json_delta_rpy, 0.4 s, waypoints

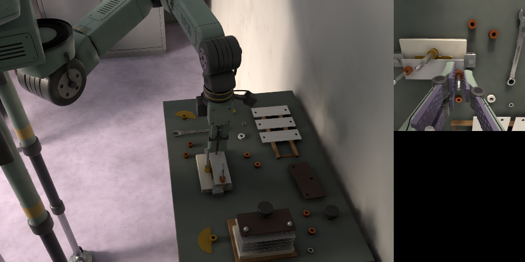R 549 -183 842, 0 0 -100, 24 97 0, 11. Base. Camera 260 -808 1528, 26 68 -69, 93 -36 -1

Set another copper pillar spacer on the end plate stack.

{"arm": {"position": {"x": 0.1, "y": 0.0, "z": -11.1}, "grip": 0.07}, "base": {"forward": -0.2, "left": 0.0, "turn_left": 0.0}}
